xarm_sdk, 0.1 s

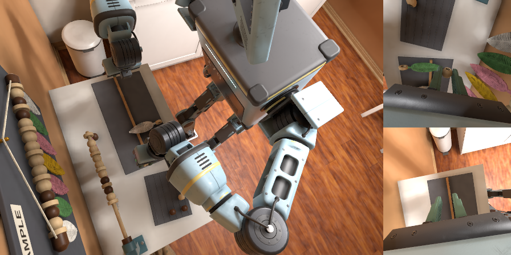R 393 -223 158, 2 -36 -93, -100 5 -4, 26. L 462 113 138, 28 -3 -96, 94 -18 28, 23. Base. Camera 549 265 919, -34 -22 -92, -84 51 19
right.set_servo_cartesian([392.8, -222.5, 157.8, -177.5, -20.8, -93.5])
right.set_gripper_position(201)
left.set_servo_cartesian([461.6, 112.8, 138.2, 164.0, -1.4, 79.4])
left.set_gripper_position(175)
base.move(0.0, 0.0, 0.0)

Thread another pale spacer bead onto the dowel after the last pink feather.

right.set_servo_cartesian([364.4, -220.4, 141.1, -178.3, -15.9, -117.3])
left.set_servo_cartesian([469.7, 65.9, 159.8, 158.1, -1.1, 81.0])
left.set_gripper_position(0)
